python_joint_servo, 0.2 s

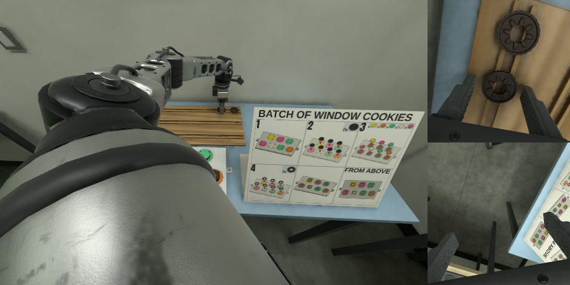R joints 111 42 -66 115 -56 115 -95, 305 -152 400, 0 0 -100, 0 100 0, 110. L joints 63 61 -76 46 -92 74 -48, 456 570 29, 0 0 -100, -53 -85 0, 58. Torso joints 481. Base. Head 57 50. Camera 82 65 500, 35 54 -77, 84 -54 0
right.servo_j([1.942, 0.727, -1.157, 2.014, -0.986, 2.006, -1.661])
right.gripper.move(0.110)
left.servo_j([1.104, 1.066, -1.329, 0.802, -1.609, 1.295, -0.846])
left.gripper.move(0.058)
torso.move(0.481)
base.move(0.000, 0.000, 0.000)
head.move(0.996, 0.872)

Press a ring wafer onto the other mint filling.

left.servo_j([1.104, 1.066, -1.329, 0.803, -1.609, 1.295, -0.846])
head.move(0.994, 0.872)
